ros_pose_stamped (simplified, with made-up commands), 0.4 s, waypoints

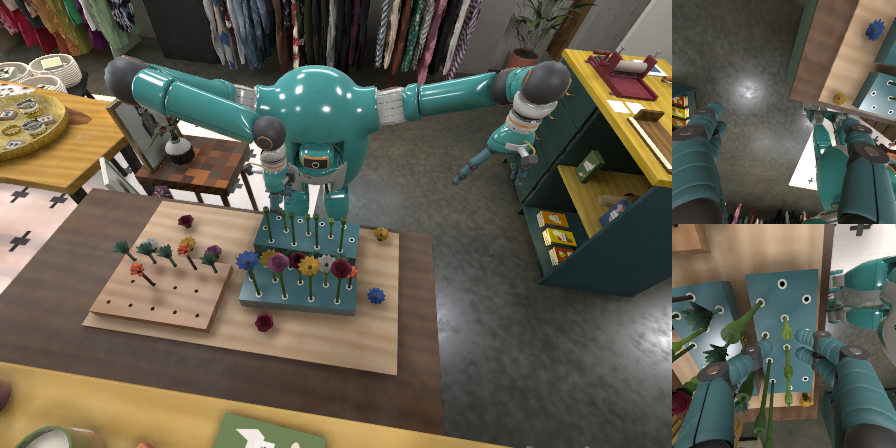R 367 -108 178, -1 2 -100, -97 23 1, 24, tips 0 -21 145, 12 20 146, -12 20 146. L 426 395 324, 0 0 -100, 0 -100 0, 126, tips 0 75 145, 12 -74 147, -12 -74 147. Base. Camera 933 -30 823, -61 8 -79, 7 100 5
right_pose: {position: {x: 0.3669, y: -0.1078, z: 0.1775}, orientation: {x: -0.622, y: 0.783, z: 0.011, w: 0.004}}
right_gripper: {position: 0.0242}
right_thumb: {thumb_x: 0.0000, thumb_y: -0.0212, thumb_z: 0.1453}
right_index: {index_x: 0.0115, index_y: 0.0200, index_z: 0.1460}
right_middle: {middle_x: -0.0115, middle_y: 0.0204, middle_z: 0.1465}
left_pose: {position: {x: 0.4258, y: 0.3951, z: 0.3237}, orientation: {x: -1.000, y: -0.001, z: 0.000, w: 0.001}}
left_gripper: {position: 0.1261}
left_thumb: {thumb_x: 0.0000, thumb_y: 0.0751, thumb_z: 0.1454}
left_index: {index_x: 0.0115, index_y: -0.0741, index_z: 0.1465}
left_middle: {middle_x: -0.0115, middle_y: -0.0741, middle_z: 0.1465}
base: {forward: 0.0000, left: 0.0000, turn_left: 0.000}

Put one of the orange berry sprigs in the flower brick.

right_pose: {position: {x: 0.3952, y: -0.1560, z: 0.2473}, orientation: {x: -0.622, y: 0.783, z: 0.007, w: 0.004}}
right_gripper: {position: 0.0481}
right_thumb: {thumb_x: 0.0000, thumb_y: -0.0328, thumb_z: 0.1452}
right_index: {index_x: 0.0115, index_y: 0.0322, index_z: 0.1460}
right_middle: {middle_x: -0.0115, middle_y: 0.0325, middle_z: 0.1464}
left_pose: {position: {x: 0.4258, y: 0.3949, z: 0.3238}, orientation: {x: -1.000, y: 0.000, z: 0.000, w: 0.000}}
base: {forward: 0.0000, left: -0.0001, turn_left: 0.000}
